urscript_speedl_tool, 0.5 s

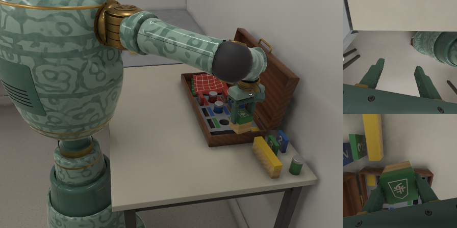R 247 606 876, -1 100 0, -90 -1 -43, 54. L -348 534 1316, 0 100 1, -4 1 -100, 60. Base. Camera 1537, 1 56 83, 100 -1 0

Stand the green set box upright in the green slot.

speedl(in_tool([-0.121, -0.104, 0.003, 0.00, 0.00, 0.40]), a=5) # right
rq_move(154) # right
speedl(in_tool([0.000, 0.000, 0.000, 0.00, 0.00, 0.00]), a=5) # left
rq_move(116) # left
set_base([0.000, 0.000, 0.000])
